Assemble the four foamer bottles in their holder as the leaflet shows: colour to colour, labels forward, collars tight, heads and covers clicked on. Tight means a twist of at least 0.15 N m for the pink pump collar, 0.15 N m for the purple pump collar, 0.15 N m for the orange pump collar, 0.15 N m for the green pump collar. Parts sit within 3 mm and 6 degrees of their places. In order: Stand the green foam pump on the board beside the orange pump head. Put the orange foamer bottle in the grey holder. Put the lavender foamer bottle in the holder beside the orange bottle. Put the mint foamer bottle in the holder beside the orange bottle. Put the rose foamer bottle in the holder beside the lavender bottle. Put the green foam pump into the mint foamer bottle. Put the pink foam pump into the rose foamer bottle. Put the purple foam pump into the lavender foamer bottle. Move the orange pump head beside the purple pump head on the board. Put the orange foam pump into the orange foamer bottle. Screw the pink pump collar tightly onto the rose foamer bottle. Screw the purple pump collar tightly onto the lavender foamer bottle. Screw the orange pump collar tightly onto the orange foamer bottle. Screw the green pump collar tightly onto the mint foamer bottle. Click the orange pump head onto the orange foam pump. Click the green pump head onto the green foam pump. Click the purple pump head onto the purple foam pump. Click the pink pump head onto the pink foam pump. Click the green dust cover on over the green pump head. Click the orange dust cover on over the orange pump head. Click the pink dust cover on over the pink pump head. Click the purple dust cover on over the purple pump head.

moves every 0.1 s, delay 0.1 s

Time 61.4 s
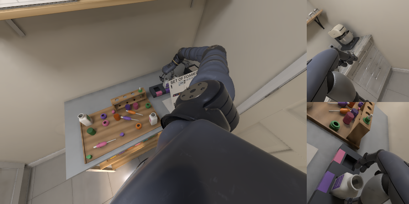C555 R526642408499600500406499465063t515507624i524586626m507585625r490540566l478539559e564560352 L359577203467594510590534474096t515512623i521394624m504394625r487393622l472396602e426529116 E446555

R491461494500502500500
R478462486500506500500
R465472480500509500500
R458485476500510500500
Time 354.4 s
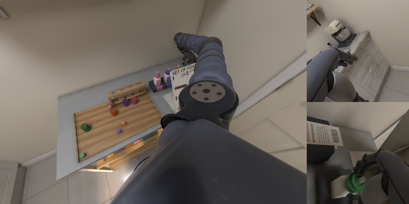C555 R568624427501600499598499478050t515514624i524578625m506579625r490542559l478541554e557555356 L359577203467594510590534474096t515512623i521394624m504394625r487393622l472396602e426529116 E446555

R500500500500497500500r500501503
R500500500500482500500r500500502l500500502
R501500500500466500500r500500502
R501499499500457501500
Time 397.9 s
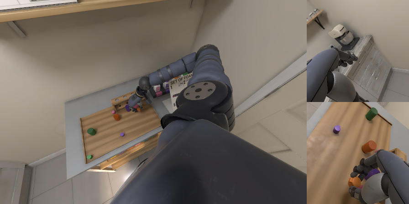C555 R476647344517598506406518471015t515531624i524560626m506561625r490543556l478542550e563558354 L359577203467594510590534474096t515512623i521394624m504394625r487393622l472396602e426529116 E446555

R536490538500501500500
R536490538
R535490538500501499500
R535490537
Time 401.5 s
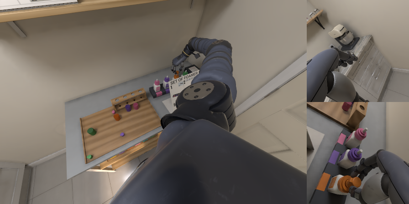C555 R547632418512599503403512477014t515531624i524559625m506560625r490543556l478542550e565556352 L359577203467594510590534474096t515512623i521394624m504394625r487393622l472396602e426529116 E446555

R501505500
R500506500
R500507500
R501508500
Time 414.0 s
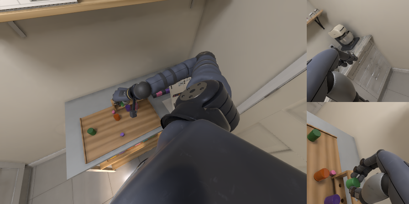C555 R456620338485595529405479521013t514530624i524559625m506559625r490543556l478542551e560566353 L359577203467594510590534474096t515512623i521394624m504394625r487393622l472396602e426529116 E446555

R532501541500528499500
R532500541500528499500
R534501540501528499500
R535501539501528500500
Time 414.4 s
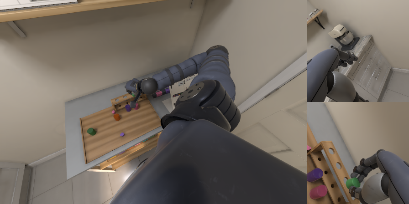C555 R471620356499595532422479559013t514530624i524559625m506559625r490543556l478542551e567559351 L359577203467594510590534474096t515512623i521394624m504394625r487393622l472396602e426529116 E446555

R537500537500528500500
R539500535500528499500
R541500533500528499500
R542500532500528499500
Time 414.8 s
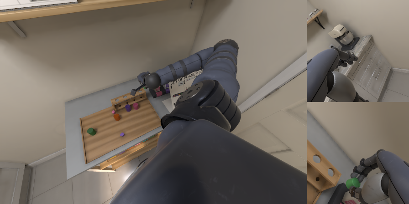C555 R488620372512595530453479586013t514530624i524559625m506559625r490543556l478542551e571552349 L359577203467594510590534474096t515512623i521394624m504394625r487393622l472396602e426529116 E446555

R542500532500528499500
R542500532500528499500
R542500531500528500500
R542500531500527500500
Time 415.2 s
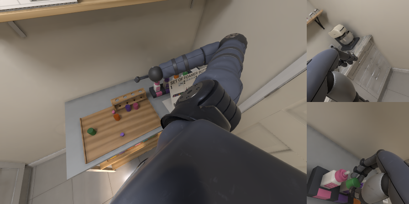C555 R508620386523595522493479598013t514530624i524559625m506559625r490543556l478542551e573547348 L359577203467594510590534474096t515512623i521394624m504394625r487393622l472396602e426529116 E446555

R543500532501527499500
R543500532501528499500
R542500532500528500500
R542499532500528500500
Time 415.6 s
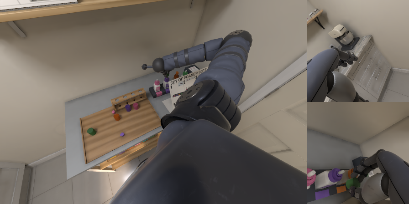C555 R527620399530595511534479592013t514530624i524559625m506559625r490543556l478542551e574546348 L359577203467594510590534474096t515512623i521394624m504394625r487393622l472396602e426529116 E446555

R543499532500527499500
R543500532500527499500
R543500533500527500500
R543501533501527500500
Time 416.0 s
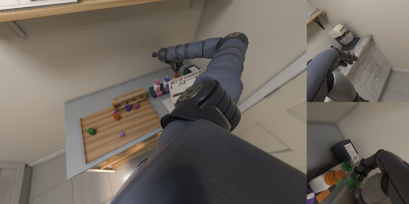C555 R546620413532595497569479570013t514530624i524559625m506559625r490543556l478542551e571550349 L359577203467594510590534474096t515512623i521394624m504394625r487393622l472396602e426529116 E446555

R541504531501526499500e481521510
R538507528500525499500e473523513
R528515521501519499500e474523509
R516524512501511499500
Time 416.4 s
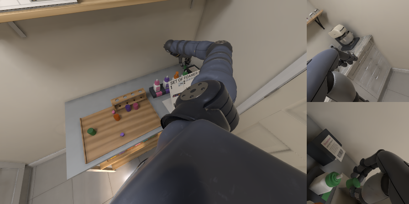C555 R563622425528595485590480538013t514530624i524559625m506559625r490543556l478542551e561560354 L359577203467594510590534474096t515512623i521394624m504394625r487393622l472396602e426529116 E446555

R508519505500505499500
hold
hold
R500499499501499499500
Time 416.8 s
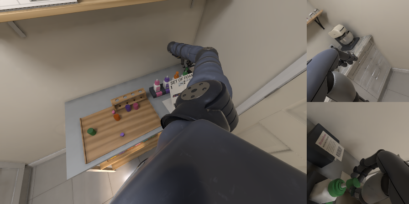C555 R567629427527595482593480531013t514530624i524559625m506559625r490543556l478542551e557564355 L359577203467594510590534474096t515512623i521394624m504394625r487393622l472396602e426529116 E446555

R500500500
hold
R501501501500501500500
R503501501499503500500
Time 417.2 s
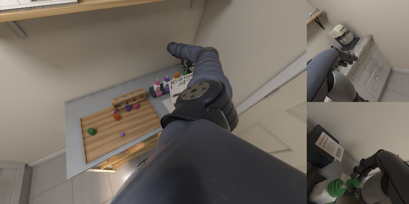C555 R567629427528595483592479531013t514530624i524559625m506559625r490543556l478542551e557564355 L359577203467594510590534474096t515512623i521394624m504394625r487393622l472396602e426529116 E446555

R503502501
R501504500
R500505500
R500505500
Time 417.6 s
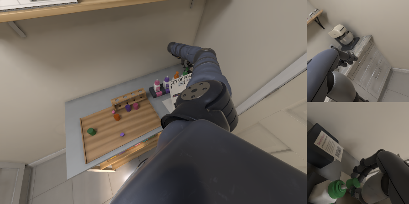C555 R568630427527594482593479529013t514530624i524559625m506559625r490543556l478542551e555566355 L359577203467594510590534474096t515512623i521394624m504394625r487393622l472396602e426529116 E446555

R500505500
R500506500
hold
hold
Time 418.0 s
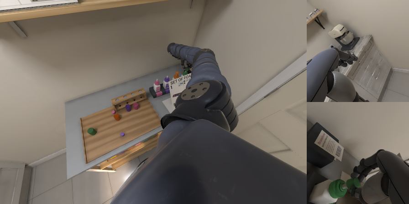C555 R568631428527594482593479529013t514531624i524559625m506559625r490543556l478542551e555566356 L359578203467594510590534474096t515512623i521394624m504394625r487393622l472396602e426529117 E446555

Rt503514495i498492497
R500503501
R500498500
R500495500
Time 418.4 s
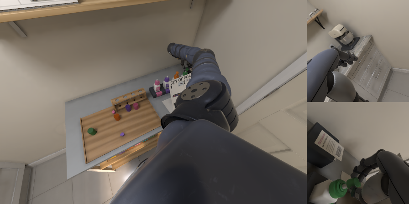C555 R568630428527595482593479529013t514531624i523559625m506559625r490543556l478542551e555566356 L359577203467594510590534474096t515512623i521394624m504394625r487393622l472396602e426529116 E446555

hold
R499501500
hold
hold
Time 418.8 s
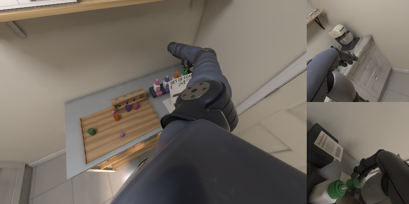C555 R567630427527595482593479529013t515530624i523559625m506559625r490543556l478542551e555566355 L359577203467594510590534474096t515512623i521394624m504394625r487393622l472396602e426529116 E446555

hold
hold
R501500500499501500500
R501501500
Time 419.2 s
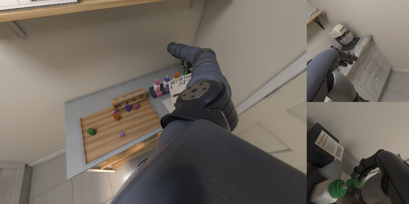C555 R568630427527594481593479529013t515530624i523559625m506559625r490543556l478542551e555566355 L359577203467594510590534474096t515512623i521394624m504394625r487393622l472396602e426529116 E446555

R500502500499501500500
R500503500
R500504500
R500505500
